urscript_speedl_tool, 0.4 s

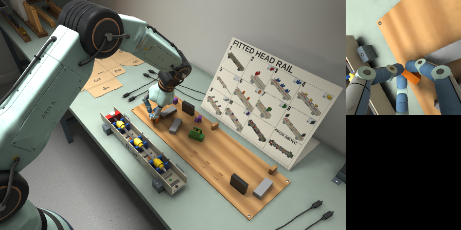R -93 703 790, -38 91 16, 84 41 -36, 7, tips 0 -8 143, 13 5 145, -13 4 145. Base. Camera 752, -1 67 74, 100 2 0

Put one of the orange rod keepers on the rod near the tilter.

speedl(in_tool([0.000, -0.002, -0.004, 0.00, 0.00, 0.00]), a=5)
rq_move(255)
set_thumb([0.000, 0.003, -0.002])
set_index([-0.004, -0.003, -0.003])
set_middle([0.004, -0.003, -0.004])
set_base([0.000, 0.000, 0.000])
